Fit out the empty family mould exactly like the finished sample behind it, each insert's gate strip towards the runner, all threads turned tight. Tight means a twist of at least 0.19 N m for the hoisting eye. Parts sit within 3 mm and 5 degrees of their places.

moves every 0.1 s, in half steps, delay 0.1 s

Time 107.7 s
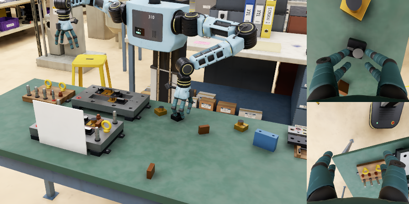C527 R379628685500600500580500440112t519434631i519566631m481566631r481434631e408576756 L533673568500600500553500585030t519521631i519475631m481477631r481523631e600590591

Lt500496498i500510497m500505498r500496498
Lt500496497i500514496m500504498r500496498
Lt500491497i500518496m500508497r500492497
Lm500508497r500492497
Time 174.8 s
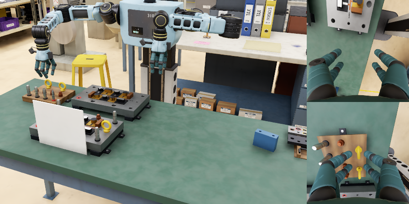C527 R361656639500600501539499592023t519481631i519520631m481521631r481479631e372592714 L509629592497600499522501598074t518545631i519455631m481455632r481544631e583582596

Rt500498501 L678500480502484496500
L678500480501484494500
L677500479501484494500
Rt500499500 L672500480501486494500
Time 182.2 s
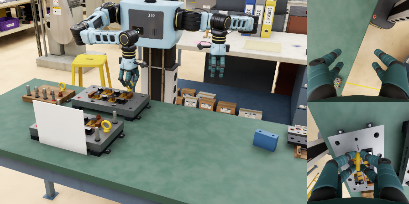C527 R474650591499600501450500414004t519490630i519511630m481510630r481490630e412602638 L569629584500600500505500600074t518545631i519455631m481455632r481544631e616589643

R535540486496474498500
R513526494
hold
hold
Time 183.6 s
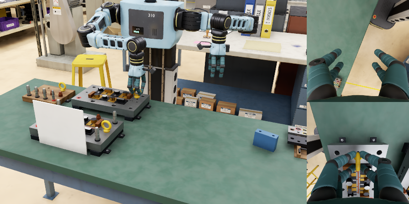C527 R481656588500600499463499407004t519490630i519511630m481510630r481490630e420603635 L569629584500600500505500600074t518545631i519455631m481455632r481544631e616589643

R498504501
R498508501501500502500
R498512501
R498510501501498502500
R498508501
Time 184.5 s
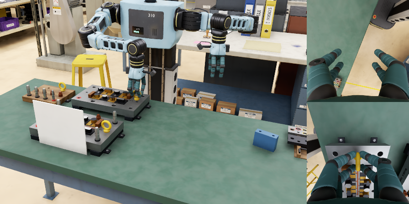C527 R481659587499600500464500407004t519490630i519511630m481510630r481490630e421604635 L569629584500600500505500600074t518545631i519455631m481455632r481544631e616589643

R498506504
R498506504
hold
hold
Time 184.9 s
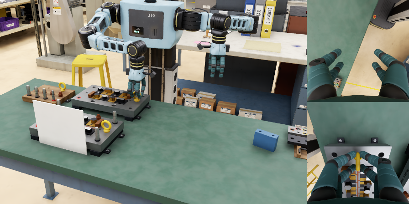C527 R481660587499600500464500407004t519490630i519511630m481510630r481490630e421605635 L569629584500600500505500600074t518545631i519455631m481455632r481544631e616589643

R498502501500520500500
R498502501500544500500t500509497i500484493m500484493r500516493
R500502503500580500500m500484492
R498502504500608500500e505520503
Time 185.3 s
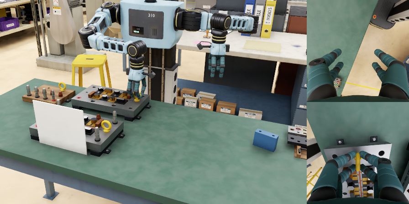C527 R481661587499600500452500412004t519490630i519510630m481510630r481490630e421605635 L569629584500600500505500600074t518545631i519455631m481455632r481544631e616589643

R498502504500626500500i500485493r500515493
R498502504498634501500t500508497i500486494m500485493
R498502504498636501500i500487494m500486493r500513494
R498502504498636501500i500488495m500486494
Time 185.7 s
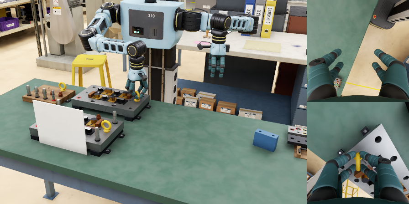C527 R481661587499600501408499461004t519490631i519510630m481511630r481490630e422608636 L569629584500600500505500600074t518545631i519455631m481455632r481544631e616589642

R497502503497622500500t500507497m500487494r500512494
R497502503498602501500r500512495
R497502503500568500500i500489495
Ri500488495
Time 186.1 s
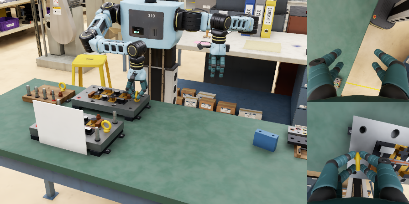C527 R481661587499600500403499524005t519489631i519510630m481511630r481490630e422610636 L569629584500600500505500600074t518545631i519455631m481455632r481544631e616589642

R498502501500516500500t500508497m500486494r500513494
hold
hold
Ri500487494m500486493
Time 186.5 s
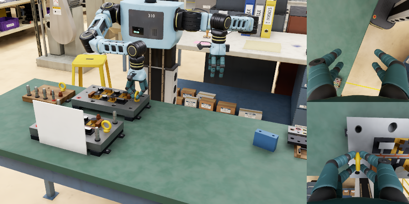C527 R481661587499600501406499534005t519489630i519510630m481511630r481490630e422610636 L569629584500600500505500600074t518545631i519455631m481455632r481544631e616589642

Rt500504498i500494497m500493497r500507497
R498500504t500499500i500500501m500500501r500499500
R498498504t500498500i500502500m500502500r500498500e504506502
R497496503t500496500i500504500m500504500r500496500
R497484503t500492500i500508499m500508499r500492500
R498464504t500492500i500508500m500507500r500492500
R492434506500496500500t500495500r500494500
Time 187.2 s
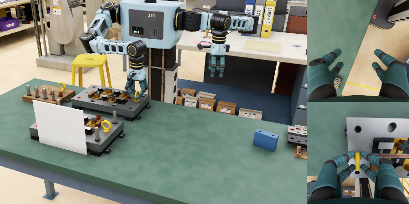C527 R481659587499600501406499535017t519483631i519516630m481516631r481484631e422610636 L569629584500600500505500600074t518545631i519455631m481455632r481544631e616589643

R483404511500488500500e480452491
R452404524500478500500e442428499
R412430541500466500500e404438519
R378464556500456500500e375458546
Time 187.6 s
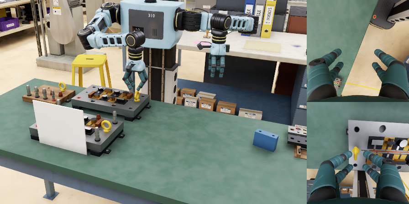C527 R478648589499600500404499530024t519480631i519520631m481519631r481480631e419605635 L569629584500600500505500600074t518545631i519455631m481455632r481544631e616589643

R357488566501450502500e371486567
R353496570503444500500 Le499506498
R355500570503440500500
R357500569503438500500
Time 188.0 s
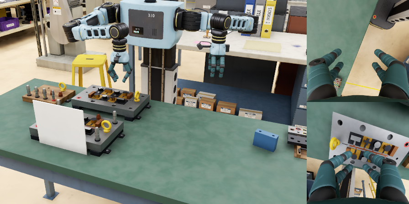C527 R458643597499600499400499505024t519480631i519520631m481520631r481480631e399600645 L569629584500600500505500600074t518545631i519455631m481455632r481544631e616589643

R359500567501436502500
R357500569501434502500
R357500569503434503500
R357500569503434503500
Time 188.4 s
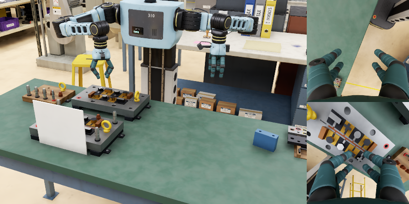C527 R433643609500600498406499466024t519480631i519520631m481520631r481480631e379599667 L569629584500600500505500600074t518545631i519455631m481455632r481544631e616590643

R357500566503434503500
R357502566503434500500
R356502567503436500500
R354500568501438502500
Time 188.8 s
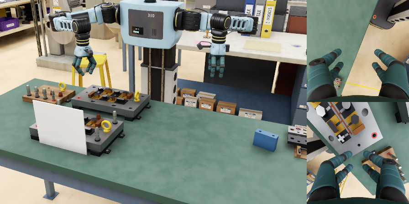C527 R413643618500600499421499438024t519480631i519520631m481520631r481480631e372596683 L569629584500600500505500600074t518545631i519455631m481455632r481544631e616590642

R353500570501442502500
R370520563501448502500
R400558549501454502500
R436582532503462503500
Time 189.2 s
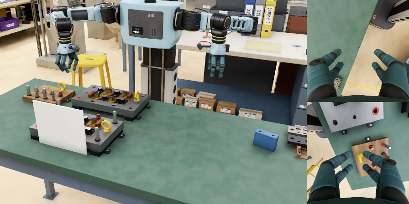C527 R391644628501600499446500416024t519480631i519520631m481520631r481480631e370592703 L569629584500600500505500600074t518545631i519455631m481455632r481544631e616590642

R466584518501472502500
R484562508500482503500
R495536504
hold
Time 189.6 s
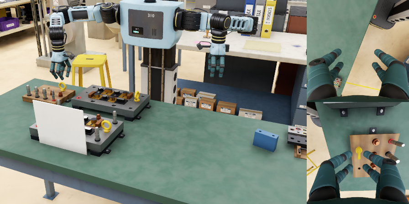C527 R382656632501600500462500408024t519480631i519520631m481520631r481480631e371593708 L569629584500600500505500600074t518545631i519455631m481455632r481544631e616590642

hold
R501500502500500500500
hold
R501500502
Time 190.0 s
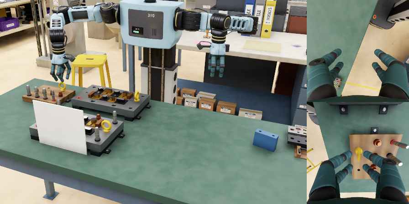C527 R382659632500600500463500407024t519480631i519520631m481520631r481480631e371594708 L569629584500600500505500600074t518545631i519455631m481455632r481544631e616590642

R500512500
R500524497
R500538497
R500546497
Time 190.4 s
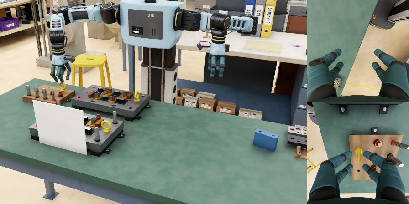C527 R382660632500600500463500407024t519480631i519520631m481520631r481480631e371594707 L569629584500600500505500600074t518545631i519455631m481455632r481544631e616590642

R502544499500500500500
R500534500
R501520502
hold
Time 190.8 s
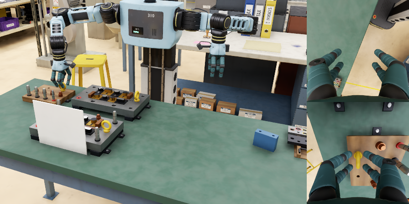C527 R382667631500600500463500407024t519480631i519520631m481520631r481480631e371596706 L569629584500600500505500600074t518545631i519455631m481455632r481544631e616590642

hold
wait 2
R498500501
Rt500505500i500495500m500496500r500505500
Rt500510500i500490500r500510500
